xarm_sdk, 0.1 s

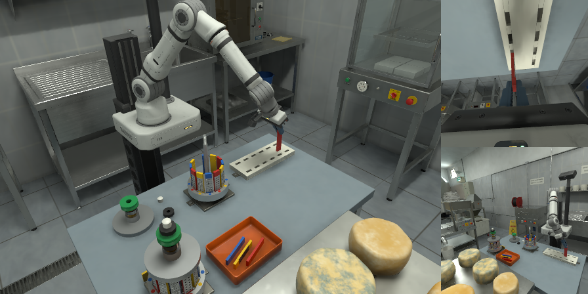R 573 294 144, 2 50 -87, -100 4 0, 7. Base. Camera 1273 -574 777, -66 52 -54, 64 77 -4
arm.set_servo_cartesian([572.9, 293.6, 143.5, 179.7, 29.8, -92.6])
arm.set_gripper_position(53)
base.move(0.0, 0.0, 0.0)

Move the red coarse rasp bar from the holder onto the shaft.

arm.set_servo_cartesian([563.0, 251.8, 173.2, 179.6, 29.8, -92.7])
arm.set_gripper_position(0)
base.move(-0.1, 0.0, 0.0)
